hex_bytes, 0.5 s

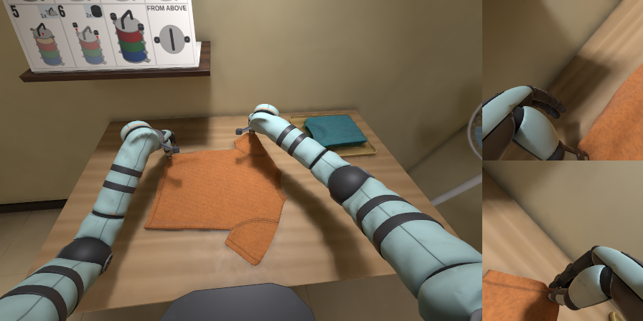R 51 503 559, -2 99 17, -9 -17 98, 0, tips 14 33 105, 18 41 105, 4 40 106. L -250 501 455, -1 99 10, 5 11 -99, 58, tips 12 -5 105, 18 -75 105, 3 -76 105. Base. Head -5 42. Camera 1332, 1 78 63, 100 -1 0

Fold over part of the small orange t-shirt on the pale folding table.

800800800800800800FFF8008008008008008008008008008067A57AA76E81B861AD27FF7858028008987FD80188E801800800800800800
